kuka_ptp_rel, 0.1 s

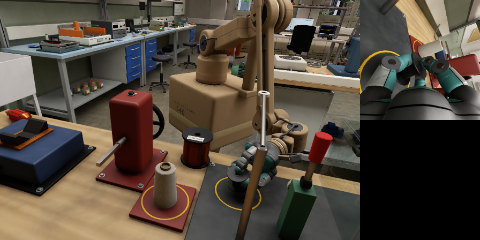R joints -75 69 161 -79 77 148, 384 525 88, 98 -3 -19, 7 -87 49, 19, tips 0 -24 121, 9 5 116, -21 12 124. Torso joints 170. Camera 784 804 459, -52 -73 -45, -82 56 5

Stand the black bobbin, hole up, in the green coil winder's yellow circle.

PTP_REL {A1 0.00, A2 0.67, A3 0.30, A4 0.01, A5 0.00, A6 0.00}
GRIP(3.5)
